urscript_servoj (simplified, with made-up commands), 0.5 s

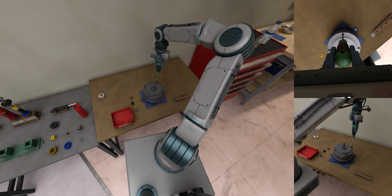R joints 51 48 67 95 -48 68 -118, 589 -82 271, 3 -1 -100, -57 -82 -1, 31. Torso joints 596. Base. Head -12 55. Camera -7 134 796, 55 -12 -82, -22 -98 0
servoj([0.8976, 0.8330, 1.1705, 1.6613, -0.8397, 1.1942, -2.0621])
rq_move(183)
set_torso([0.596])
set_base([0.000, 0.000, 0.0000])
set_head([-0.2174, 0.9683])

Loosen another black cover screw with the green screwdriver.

servoj([0.9399, 0.9008, 1.2595, 1.6649, -0.9099, 1.2335, -2.4629])
rq_move(205)
set_base([0.000, 0.000, -0.0001])
set_head([-0.2163, 0.9684])
